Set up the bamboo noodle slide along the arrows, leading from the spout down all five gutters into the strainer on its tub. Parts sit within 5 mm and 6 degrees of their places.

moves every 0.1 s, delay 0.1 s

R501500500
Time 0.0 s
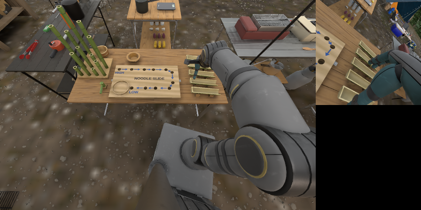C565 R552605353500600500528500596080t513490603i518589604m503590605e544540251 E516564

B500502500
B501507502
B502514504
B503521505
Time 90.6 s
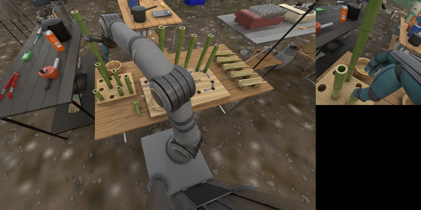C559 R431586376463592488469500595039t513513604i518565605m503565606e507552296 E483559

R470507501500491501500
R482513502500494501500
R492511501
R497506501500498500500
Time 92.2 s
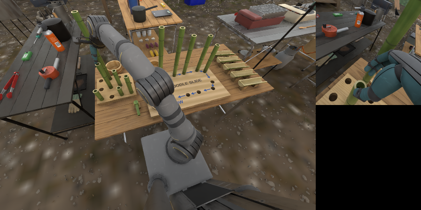C559 R418589376465592483456500590039t513513604i518565605m503565606e499559303 E483559

R503540501
R503550501
R502554501
R501550500
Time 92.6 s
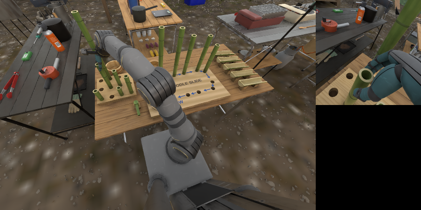C559 R419602377465592483456500590039t513513604i518565605m503565606e499558302 E483559

R500539499
R499528499
R499515499
hold
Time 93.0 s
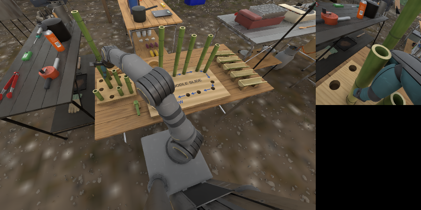C559 R418615376465592483456500590039t513513604i518565605m503565606e499559303 E483559

hold
Rt500503500i500497500m500497500
Rt500505500i500495500m500494500
Ri500495500
Rt500505500i500495500m500494500
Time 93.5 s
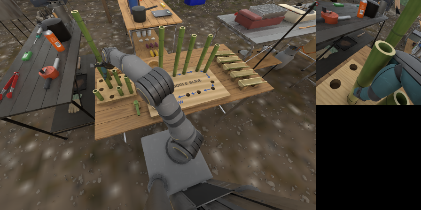C559 R418616376465592483456500590035t513515604i518563605m504563606e498559303 E483559

Rt500504500i500495500m500494500
Rt499504500i500495500m500494500
Rt499504500i500495500m500494500
Rt500499500i500495500m500499499
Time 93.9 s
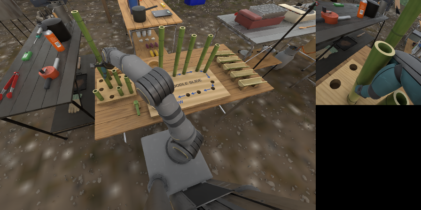C559 R418616376465592483456500590024t513519605i518557605m503556606e498559303 E483559

Rt500505499i500498499m500498499
Rt501512497i500495498m500496498
Rt501519495i500492497m500495498
Ri500491497m500494498
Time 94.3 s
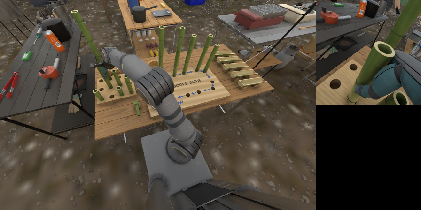C559 R418616376465592483456500590023t513520605i518555605m503555605e498559303 E483559

Ri499490497m500493497
Rt501511497i499493498m500495498
hold
hold
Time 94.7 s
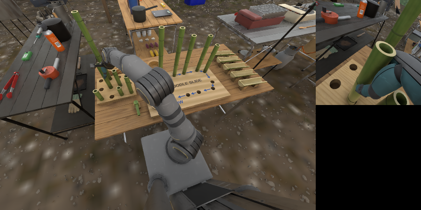C559 R418616376465592483456500590021t513521604i518555605m503554605e498559303 E483559

R501490501
R501481500
R502472499501501501500
R505469496501502501500
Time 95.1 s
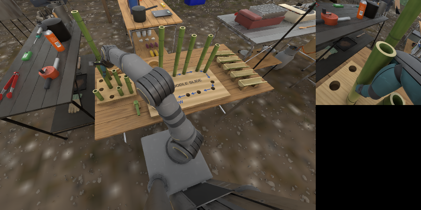C559 R418612376465592483456500590021t513521604i518555605m503554605e499559303 E483559

R512470489501505500500t501514497i500492498
R521474483501507500500t501515496i500491497m501494498
R531481481501508499500t501517495i500490497
R540487485501508499500
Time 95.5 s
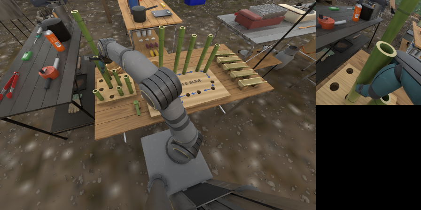C559 R422603372464592486462499592021t513521604i518555605m503554605e502555298 E483559

R550492495501508499500
R556495506501509499500
R561497518502509499500
R564499525502510499500
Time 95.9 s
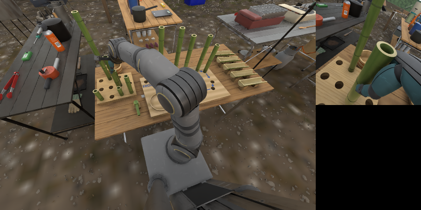C559 R439600371463593492471497596021t513521604i518555605m503554605e513549290 E483559

R566501522502510499500
R569502515502511499500
R570502505502512498500
R571502498502512498500
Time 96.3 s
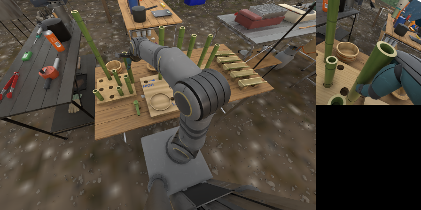C559 R461601378464593499483495598021t513521604i518555605m503554605e522546287 E483559

R571502494501512498500
R571503492501512498500
R571502492501512498500
R571502493502512498500e531505473
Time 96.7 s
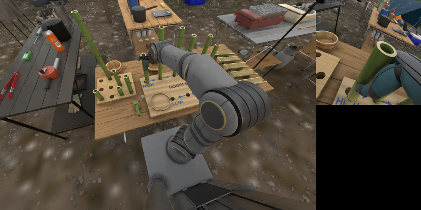C559 R485602377465594505497493600021t513521604i518555605m503554605e534545279 E483559

R572501496502511498500
R572501499502511498500
R572501501501512498500
R571501502501512498500
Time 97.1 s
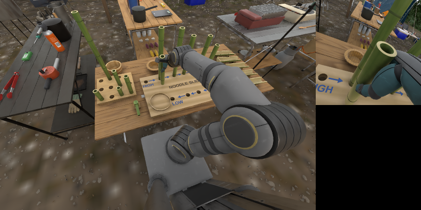C559 R507602375468594512509491599021t513521604i518555605m503554605e544547270 E483559

R571500502501512498500
R571499503501512497500
R572498505501512497500
R571497506501512497500
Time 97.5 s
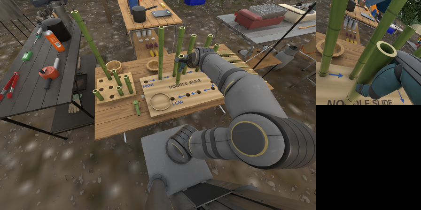C559 R531602376472594517522489597021t513521604i518555605m503554605e547549265 E483559

R571497508501512498500e507501506
R571496509502511498500
R570496512501511498500
R570496513501511497500
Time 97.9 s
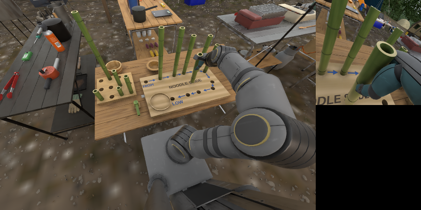C559 R559601379477595523536487592021t513521604i518555605m503554605e549549266 E483559

R568497515501511497500
R566499516501511497500
R558503515501510497500
R548508513501509497500
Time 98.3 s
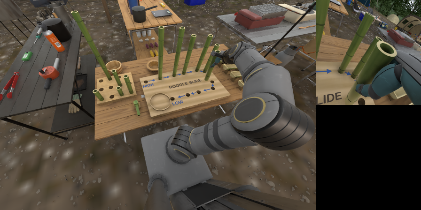C559 R582601384482595526547485587021t513521604i518555605m503554605e552549274 E483559

R533514510501508498500
R519517507501506498500
R508513504
R503507502
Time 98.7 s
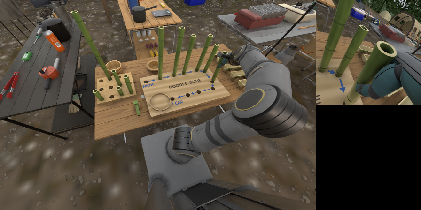C559 R593605387486595528554483583021t513521604i518555605m503554605e556551280 E483559

R501502501500501500500
hold
hold
hold
hold
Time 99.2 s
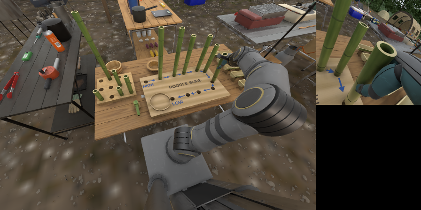C559 R594606387487595528555483582021t513521604i518555605m503554605e556551281 E483559

hold
R498500501
hold
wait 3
R500504501499500498500
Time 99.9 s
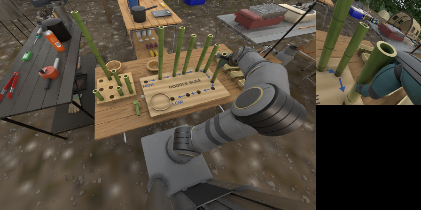C559 R593607387487595528555483582021t513521604i518555605m503554605e556551281 E483559

R500507501498501497500
R500509501
R500507500
R501504500498500504500
